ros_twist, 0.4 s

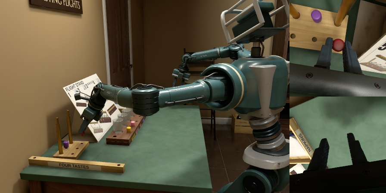R 623 -160 138, 24 18 -95, -78 -54 -30, 35. L 501 582 89, 41 33 -85, 64 -76 2, 20. Base. Camera -461 1009 488, 75 -62 -25, -64 -77 -3

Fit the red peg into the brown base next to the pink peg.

right_twist: {linear: {x: 0.000, y: 0.000, z: 0.000}, angular: {x: 0.00, y: 0.00, z: 0.00}}
right_gripper: {position: 0.035}
left_twist: {linear: {x: -0.122, y: -0.092, z: 0.017}, angular: {x: 0.00, y: 0.00, z: 0.00}}
left_gripper: {position: 0.000}
cmd_vel: {linear: {x: 0.000, y: 0.000}, angular: {z: 0.000}}
